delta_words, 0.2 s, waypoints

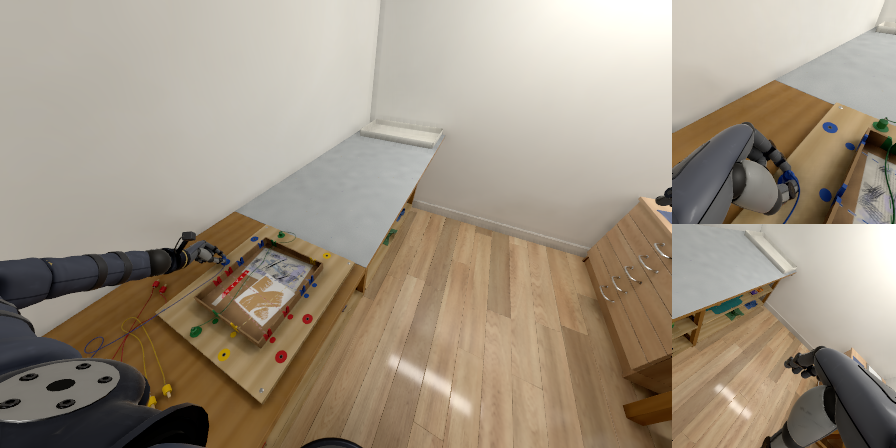R 430 166 195, 0 100 0, 34 0 94, 96, tips 15 -12 123, 21 106 124, 4 106 125, -13 107 122, -28 104 102. L -403 603 531, 55 80 25, 44 -2 -90, 3, tips 15 -34 124, 16 -60 125, 7 -45 62, -10 -43 56, -22 -42 51. Base. Head 20 40. Camera 1445, 0 64 77, 100 0 0

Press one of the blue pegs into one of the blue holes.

R left 1 away 1 L down 4 tipaway 0 close 3t502480493i504520492m500500500r500500500l500500500 B500500500
